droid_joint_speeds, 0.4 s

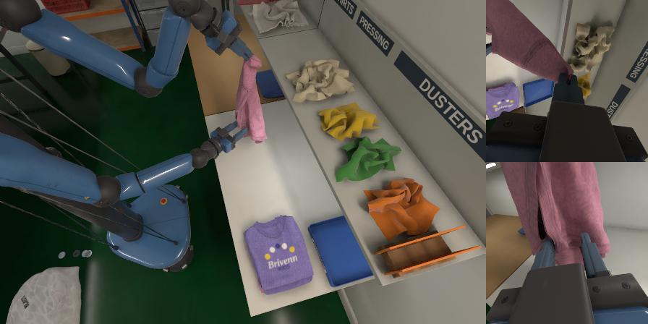R joints -19 8 75 89 -15 -91, 642 39 245, 82 56 -11, 56 -83 0, 42. L joints -19 46 104 -14 -110 102, 680 59 563, 67 1 -75, 75 4 67, 4. Torso joints 831. Base. Camera 547 -572 1002, 8 51 -86, 98 -21 -3

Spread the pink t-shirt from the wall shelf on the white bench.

[-0.06, 0.06, -0.09, 0.14, 0.06, -0.13, 1.00, 0.00, 0.00, 0.00, 0.00, 0.00, 0.00, 1.00, 0.000, 0.000, 0.000, 0.000]
